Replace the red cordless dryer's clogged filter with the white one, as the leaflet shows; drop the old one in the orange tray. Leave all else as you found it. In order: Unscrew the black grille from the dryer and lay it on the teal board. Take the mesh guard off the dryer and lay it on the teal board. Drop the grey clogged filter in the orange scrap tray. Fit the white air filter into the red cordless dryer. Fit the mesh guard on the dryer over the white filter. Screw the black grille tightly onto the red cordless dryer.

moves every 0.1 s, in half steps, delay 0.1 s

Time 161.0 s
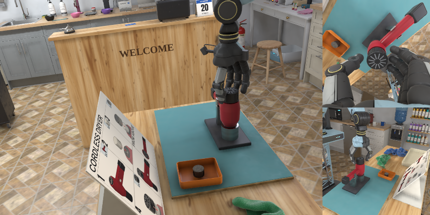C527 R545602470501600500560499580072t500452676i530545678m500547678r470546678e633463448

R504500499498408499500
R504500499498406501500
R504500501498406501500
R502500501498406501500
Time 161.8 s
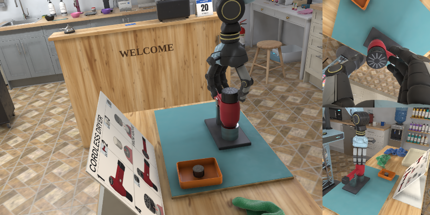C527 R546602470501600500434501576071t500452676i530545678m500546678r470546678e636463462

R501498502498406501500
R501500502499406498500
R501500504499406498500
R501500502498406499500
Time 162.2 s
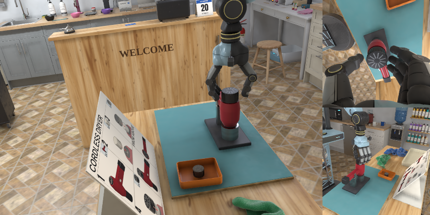C527 R546602471501600501401501516071t500452676i530545678m500546678r470546678e637463469

R499500502498408499500e505508544
R499500504498408501500
R499500504498406501500
R498500501498404499500
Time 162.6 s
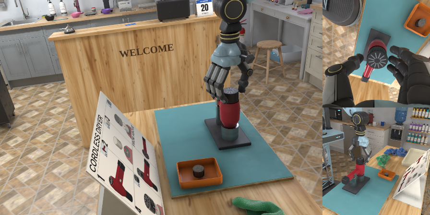C527 R546602471501600501413501450071t500452676i530545678m500546678r470546678e638465477

R498502501498406499500t500503500i500497500m500497500r500497500
R496502501498414501500t500505499m500498500r500498500
R499498502498432501500t500501500i500499500m500499500r500499500
R500498500500454500500t500503500i500497500m500497500r500497500
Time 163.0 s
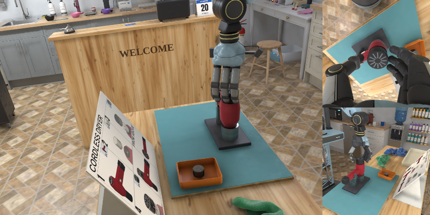C527 R546602472501600500464501407067t500454676i530544678m500544678r470544678e639467485

R500500500500474500500t500505500i500494500m500493500r500494500
Rt500509500i500491500m500490500r500490500
R500500500t500511500i500489500m500501500r500489500
Rt500512500i500489500r500489500
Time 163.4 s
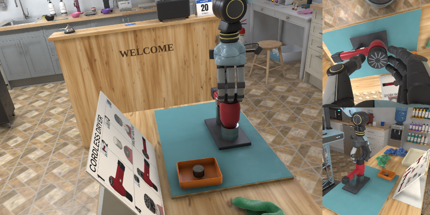C527 R546602472501600500487501401060t500458676i530538678m500541678r470539678e639468488

Rt500505499i500499499m500496499r500499500
R500500500500504500500t500510497i500498499m500488499r500498499
R500500500500514500500t500517494i500494497m500482497r500495498
R500500500500532500500m500484497
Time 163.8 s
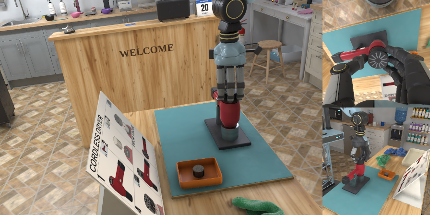C527 R545602472501600500485500401053t500466676i530531677m500542678r470532678e639468488

R500500500502554499500t500521493i500490498m500479496r500491498
R500498500502574499500t500520494
R500498500502586501500m500478496r500495499e497490468
R502500501502594501500
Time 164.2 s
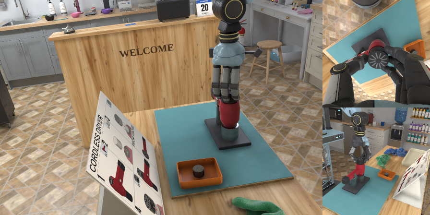C527 R545602472502600500451501413052t500467675i530528677m500542678r470526676e638467483

R502500501502596499500
R502500499502598499500
R502500499502598499500
R502500499504598499500
